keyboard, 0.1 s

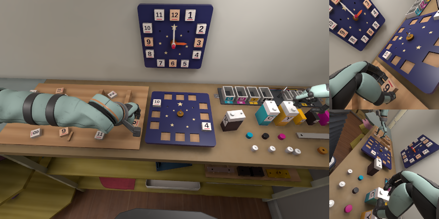R 431 387 296, 0 100 0, -89 0 45, 13, tips 14 22 91, 15 57 91, 5 37 62. L -109 458 297, 0 100 0, -23 0 -97, 27, tips 13 -20 104, 18 -59 105, 3 -58 105. Base. Head 3 44. Camera 541, -1 79 61, 100 1 0

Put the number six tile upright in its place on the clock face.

L> d9 r1 s2 e4 x15
